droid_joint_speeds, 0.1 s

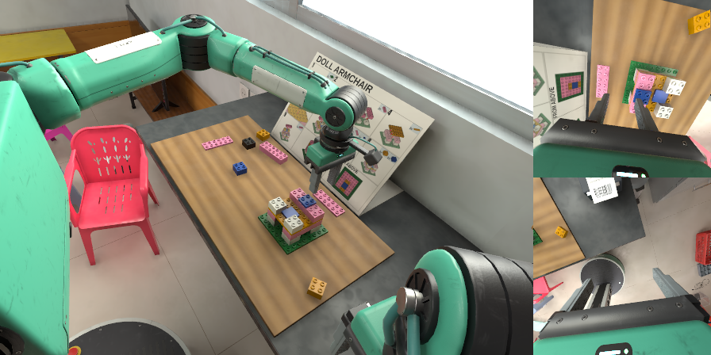R joints 113 69 -90 122 -71 104 -125, 442 -335 268, 0 0 -100, 0 -100 0, 110. L joints 97 22 -98 81 96 -86 -21, 662 79 122, 1 1 -100, -98 -19 -1, 47. Torso joints 606. Base. Camera 288 -346 642, 34 64 -69, 92 -39 8

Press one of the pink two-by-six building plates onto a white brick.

[0.00, 0.01, 0.00, 0.02, -0.01, -0.01, 0.01, 0.00, -0.22, -0.11, -0.07, -0.42, -0.12, 0.17, -0.30, 0.57, 0.007, 0.000, 0.000, 0.00]
